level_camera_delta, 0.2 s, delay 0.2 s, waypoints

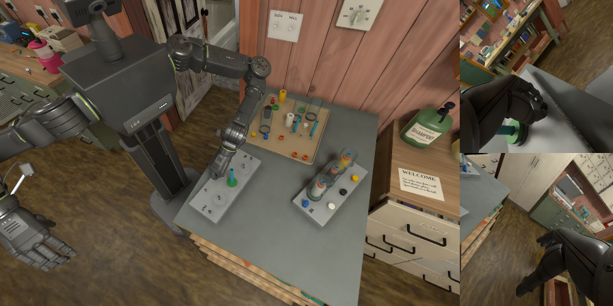R -403 477 111, 0 100 0, 75 0 -67, 81, tips 13 -10 103, 18 89 104, 3 90 105, -11 90 102, -24 88 86. L -78 744 427, 0 100 0, 67 0 75, 14, tips 14 -26 104, 20 -53 105, 4 -52 106, -8 -36 47, -18 -35 43. Base. Camera 1651, -3 81 58, 100 4 0

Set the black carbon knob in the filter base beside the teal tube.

R501500499t500500500 L502508499500500500486t503466483i497517493m501517491r500500500l500500500 B500500500
